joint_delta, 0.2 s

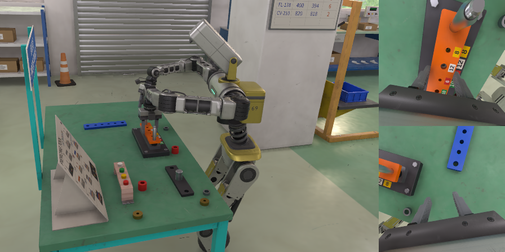R joints 96 82 -100 109 -85 65 -15, 430 -354 103, 27 24 -93, 65 -76 0, 52. L joints 93 -2 -101 80 -85 80 2, 407 -86 74, 0 0 -100, -98 -19 0, 55. Torso joints 415. Base. Camera 505 1631 861, -16 -90 -40, -99 15 6

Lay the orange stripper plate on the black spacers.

R501501501502500502501500 L504503503507502502504490 B500500500
